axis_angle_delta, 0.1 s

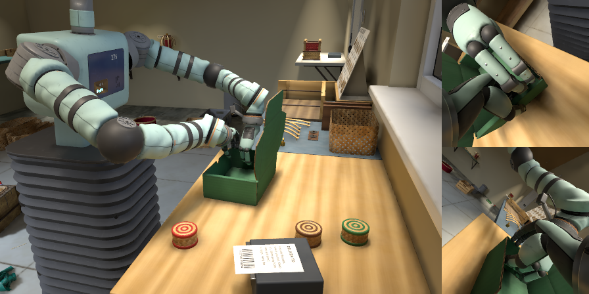R 449 89 873, 8 43 -90, 17 88 43, 31, tips 12 18 105, 17 62 105, 3 61 106. L 499 106 838, 3 34 -94, 6 94 35, 7, tips 13 -26 103, 18 -44 102, 4 -46 103. Base. Camera 702 -930 1279, -25 90 -35, 96 26 -2

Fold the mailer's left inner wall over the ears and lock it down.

right position: 0.1 0.1 -1.2; rotation: -0.98 0.22 0.04 1.7; gripper: 2.8; thumb: 0.0 0.0 0.0; index: 0.1 -0.3 0.0; middle: 0.0 -0.2 0.0
left position: 0.1 0.1 -0.5; rotation: 0.13 0.90 -0.41 0.2; gripper: 0.0; thumb: 0.0 -0.6 -0.1; index: 0.0 -0.1 0.1; middle: 0.0 0.1 -0.1
base: 0.0 0.0 0.0
